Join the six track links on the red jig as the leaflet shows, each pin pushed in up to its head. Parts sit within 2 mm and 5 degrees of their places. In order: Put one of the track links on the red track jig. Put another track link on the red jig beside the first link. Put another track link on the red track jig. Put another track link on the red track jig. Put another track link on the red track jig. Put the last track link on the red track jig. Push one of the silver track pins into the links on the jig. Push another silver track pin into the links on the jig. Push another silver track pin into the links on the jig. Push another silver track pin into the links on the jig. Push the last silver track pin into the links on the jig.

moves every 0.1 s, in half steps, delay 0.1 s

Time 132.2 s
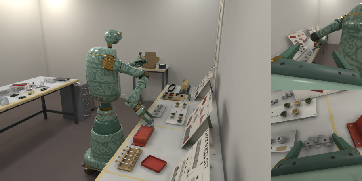C517 R529665602573566483477500403101e517592667 L514579741500506400403525502110e459606831

R500500500500500500460
R498500500500500500460
R498500500500500500490
R498500500500500500490
R498500500500500500490
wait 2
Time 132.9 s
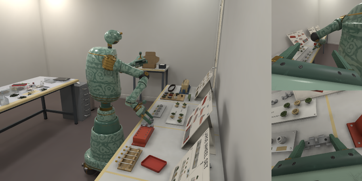C517 R529665602573566484477501403084e517592667 L514579741500506400403525502110e459606831

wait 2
R500492500
R500482500
R501464494496496501500
R499448485489490504500
R496436469478482508500
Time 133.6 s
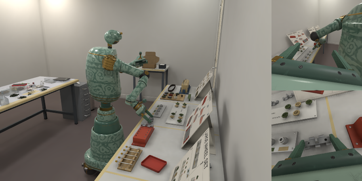C517 R529661602573567483478500402084e518590667 L514579741500506400403525502110e459606831

R493434454467474511500
R490440441456466513500
R487450436450460516500
R483460437449458520500
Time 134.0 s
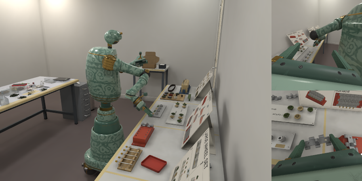C517 R528648593571568481497477403084e519589665 L514579741500506400403525502110e459606831

R482462439448458522500
R483466443450458522500
R485468446450458524500
R486470448451456527500
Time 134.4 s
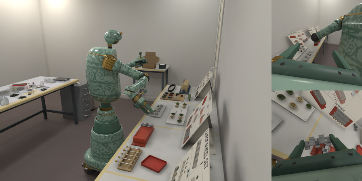C517 R525641581567571477530446422084e516596659 L514579741500506400403525502110e459606831

R486470452453456527500
R487472456455456527500
R488474461457456528500e469544471
R489474463457454530500e468544469
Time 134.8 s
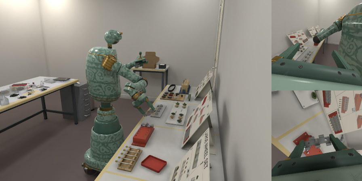C517 R523635571561575473562434458084e512605653 L514579741500506400403525502110e459606831

R491474465458454532500
R493476468460454533500
R494478470462454533500
R495478474462452535500
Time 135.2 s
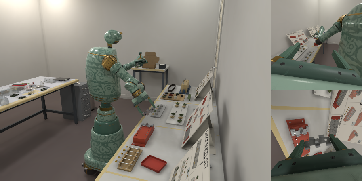C517 R521630563553579469583445501084e506613646 L514579741500506400403525502110e459606831

R495480476464452537500
R496482479466452536500
R498486481468452536500
R497486483469452539500
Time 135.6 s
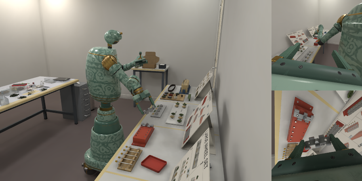C517 R520627558544583465586473543084e499618639 L514579741500506400403525502110e459606831

R499488485471452541500
R500492490473452541500
R500494490473452541500e456520466
R500496492475452542500e456518464
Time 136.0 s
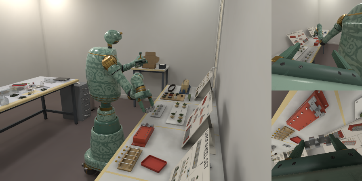C517 R520625555532586460568509573084e492622632 L514579741500506400403525502110e459606831

R499498494479452543500e460514465
R499502496480452545500
R499504496480452545500
R499506496482452547500
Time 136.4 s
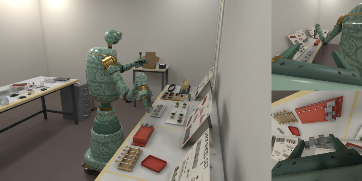C517 R520625554519587455532538587084e484626625 L514579741500506400403525502110e459606831

R500508498484454548500
R500510500486454548500
R496514501487454550500
R493518503489454551500
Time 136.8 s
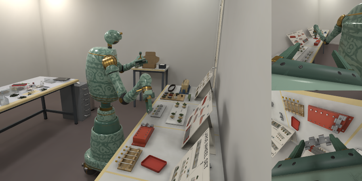C517 R520627553505585448485552584084e477627619 L514579741500506400403525502110e459606831

R493522503491456551500
R493524503491456551500
R491526502493456554500
R489530504495458554500e463492470
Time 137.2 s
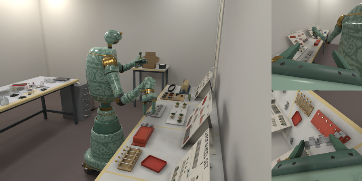C517 R519632554492581441441544568084e469627613 L514579741500506400403525502110e459606831

R487534503497460554500
R485542505497464551500
R483548505498468547500
R487548503499476535500
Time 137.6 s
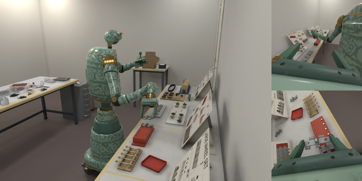C517 R516639554479573434413517546084e462625608 L514579741500506400403525502110e459606831

R492544500499484522500
R496534501
R498520502
hold
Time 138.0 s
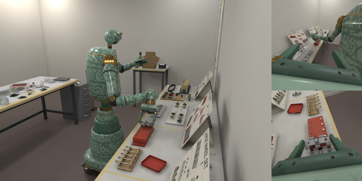C517 R514649555475567431406499534084e458624604 L514579741500506400403525502110e459606831

hold
hold
hold
R500498500500500502500
hold
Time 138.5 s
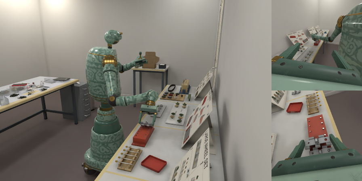C517 R514650555475568431406500534084e457624604 L514579741500506400403525502110e459606831

hold
hold
R498502502
R498506502498500500500
R497508504498500502500
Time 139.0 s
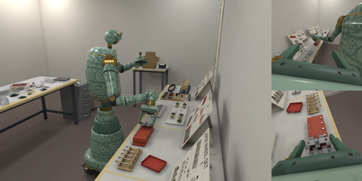C517 R514650555474567431406499534084e458624604 L514579741500506400403525502110e459606831

R497508504496502501500
R497510504496502501500
R497510504
R498510502
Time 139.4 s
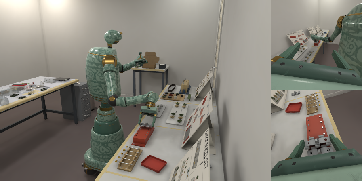C517 R514652555473565429406499535084e457624605 L514579741500506400403525502110e459606831

R498510500
R500510500
R500510500
R498510500
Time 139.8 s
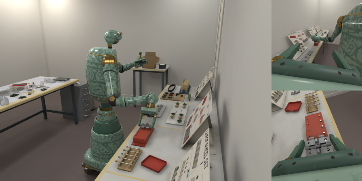C517 R514654556473565429406500535084e457624604 L514579741500506400403525502110e459606831

R500498500
hold
hold
hold
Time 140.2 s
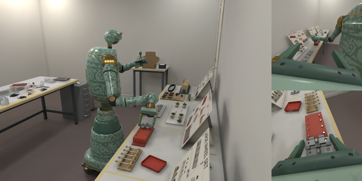C517 R514654556473565429406499535084e457624605 L514579741500506400403525502110e459606831

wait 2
R498500500
R498504500
R498508500
R498508498
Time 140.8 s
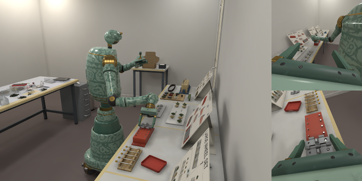C517 R513655556473565429406499535084e457624605 L514579741500506400403525502110e459606831

hold
hold
R500500500
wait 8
R500500500500500500512
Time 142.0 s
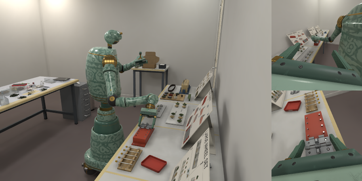C517 R513656556473565429406500535084e457624604 L514579741500506400403525502110e459606831

hold
hold
hold
R498496500
R498490500
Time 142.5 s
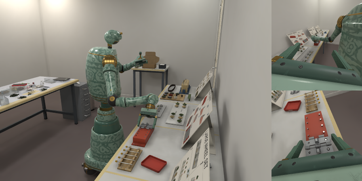C517 R513656556473565429406500535096e457624604 L514579741500506400403525502110e459606831

R500480502500498500500
R505464507500496500500
R512452519502490500460
R524450542502482500500
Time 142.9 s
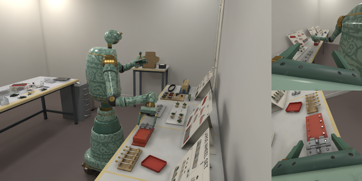C517 R514652556474565429406499533096e457624605 L514579741500506400403525502110e459606831

R539452566500470500500
R553460587500460500500
R561468601500454500500
R566474606502452500500
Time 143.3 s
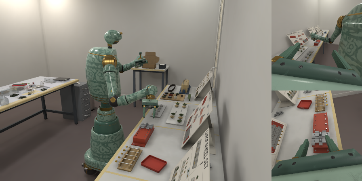C517 R521642569489566426401499514056e458627610 L514579741500506400403525502110e459606831

R567476608502450500500
R567478608502450498500e523498505
R567480610502450498500e528494502
R567482610502450500500e535492501
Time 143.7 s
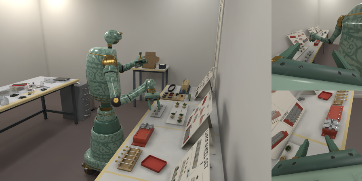C517 R534637591515567427402499479056e462629614 L514579741500506400403525502110e459606831

R569482611504448501500
R568484613504448501500
R565484608504450501500
R561488599504454501500
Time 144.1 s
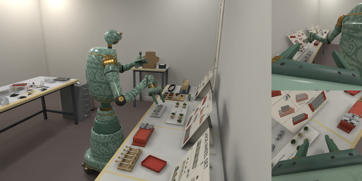C517 R548633614539568438416499446056e470627615 L514579741500506400403525502110e459606831

R552492584502460498500
R536496561502472498500
R521498535502482500500
R509500516
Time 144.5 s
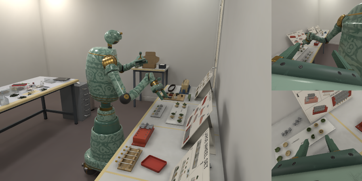C517 R558631631554569451433500426056e479624615 L514579741500506400403525502110e459606831

R503500505
hold
hold
B501500502
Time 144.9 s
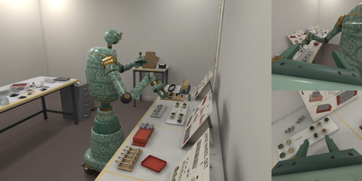C517 R559631634555570454436500423056e480623615 L514579741500506400403525502110e459606831

B505501512
B512502526
B518504539
B522505548
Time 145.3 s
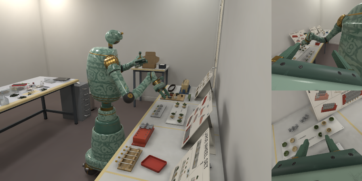C517 R565631641557570457440500420056e485623617 L515578746505507400403525497110e457606833

B523505551
B522505549
B517504538
B512502526
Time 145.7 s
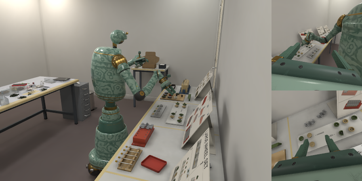C517 R583631664563570465451500413056e506623630 L519579762518506402405525484110e448606839

B506501513
B506500513
B511500524
B517499539
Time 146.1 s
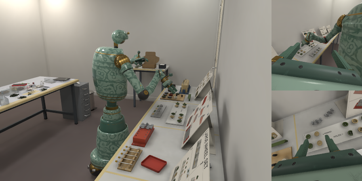C517 R588631673565570468456500410056e514623635 L519578767524507403406525479110e445606841

B521500548
B523500552
B522500548
B518499540
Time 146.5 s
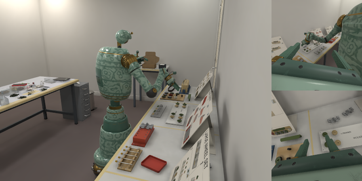C517 R601631697568570477468500405056e532623648 L520579780537506407409525466110e436606843

B513499528
hold
hold
hold
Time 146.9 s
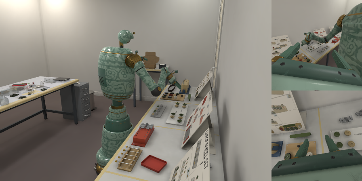C517 R606631708569570482475500403056e542623657 L520579787543506410412525460110e431606844

hold
hold
R503500484500506500500
R506502462500514500500
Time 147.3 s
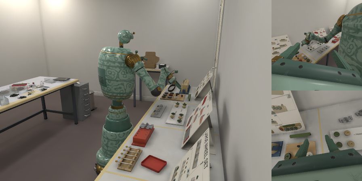C517 R606631708569570482474500403056e542623657 L520579786542506410412525460110e431606844

R514508433502526502500
R521514408502536502500
R524518387502542502500
R526520375500548502500
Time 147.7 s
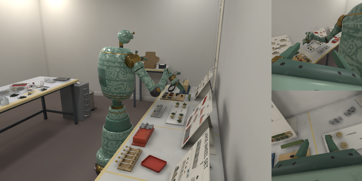C517 R610633693563571469455501411056e540623654 L519579786542506410412525460110e431606844

R527524371502550502500
R527526371502550502500
R528526369502550502500
R528528369502552502500
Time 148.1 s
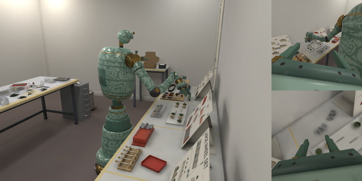C517 R616639666548572450427500431056e539622648 L519579786542506410412525460110e431606844

R529530373502550500500
R529532373502550500500
R528534377504548501500
R525536381504546501500
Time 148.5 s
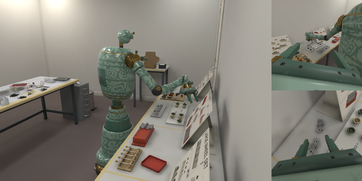C517 R622645640526573437408500462056e542617645 L519579786543506410412525460110e431606844

R522536396502540500500
R520536416502532500500
R514528444502522498500
R507520469500512498500
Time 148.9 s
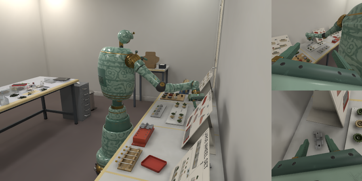C517 R627653619507574434401499488056e551609645 L519579786543506410412525460110e431606844

R503510486
hold
R502498500500500500500
hold
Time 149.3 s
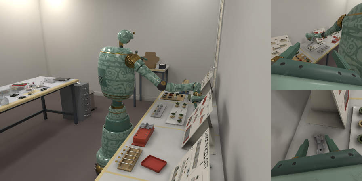C517 R628655617506574433400500491056e553607646 L519579786542506410412525460110e431606844

hold
hold
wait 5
R498506500500500500471
R496514499
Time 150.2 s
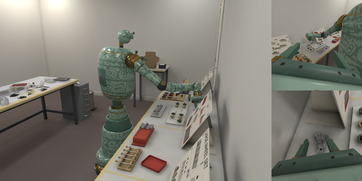C517 R628655617505574433400499491056e553607646 L519579786542506410412525460110e431606844

R495524497498500500500
R495528497
R496526497498502500500
R498522500
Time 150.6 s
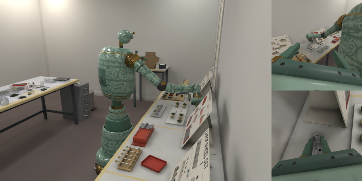C517 R627659616506574433400500491027e553608647 L519579786542506410412525460110e431606844

R500516500
R500510500
R500504500
hold
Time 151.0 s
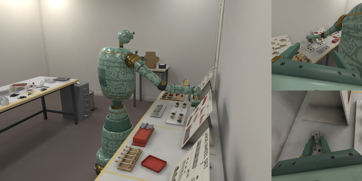C517 R627663616505573432400499492027e554608648 L519579786542506410412525460110e431606844

hold
R500500500500500500473
hold
hold
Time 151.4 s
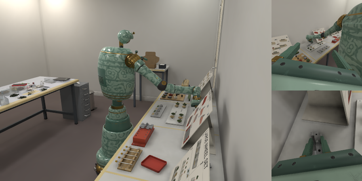C517 R627663616505573432400499492014e554608648 L519579786542506410412525460110e431606844

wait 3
R498492500
R498482502
R498466508500496500500
R496454520500492500500
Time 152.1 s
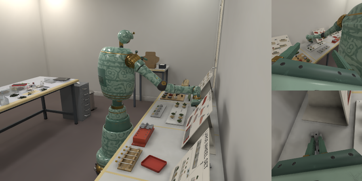C517 R627662616505573432400499492013e553608648 L520579786542506410412525460110e431606844

R489446543500482500500
R482444566498474500500e462526478
R479450592498464500500
R475454609498458500500
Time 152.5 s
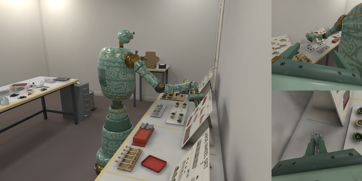C517 R625652625514573434402500480013e548612643 L520579786542506410412525460110e431606844

R472460621500454500500
R472462625500452502500
R471466627498450502500
R471468629498450500500
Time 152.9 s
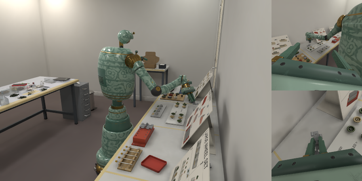C517 R619643649534573441414500450013e540619644 L519579786542506410412525460110e431606844

R470470631500450500500
R470470631500450500500
R472472633500448500500
R472474631500448500500
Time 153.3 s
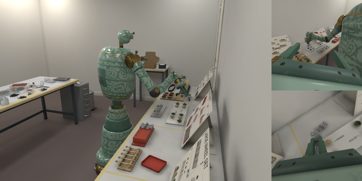C517 R613637675553573457436500423013e538623650 L519579786542506410412525460110e431606844

R474476623500452500500
R474480611500458500500
R481486582502468500500
R488492555502478500500
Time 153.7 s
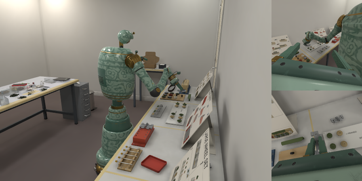C517 R607632700564573476465499406013e540624657 L519579786542506410412525460110e431606844

R495496525500488500500
R498498510
hold
hold
